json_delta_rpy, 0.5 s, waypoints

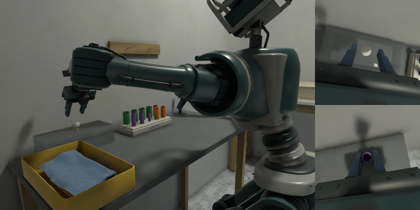R 623 -363 50, 57 0 -83, 2 -100 1, 25. L 581 376 157, 57 1 -82, 1 -100 0, 50. Base. Camera -237 741 345, 68 -70 -20, -72 -69 -2

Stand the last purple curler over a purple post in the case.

{"right": {"position": {"x": 0.0, "y": 0.1, "z": 2.1}, "grip": 0.15}, "base": {"forward": -0.2, "left": 0.2, "turn_left": 0.0}}
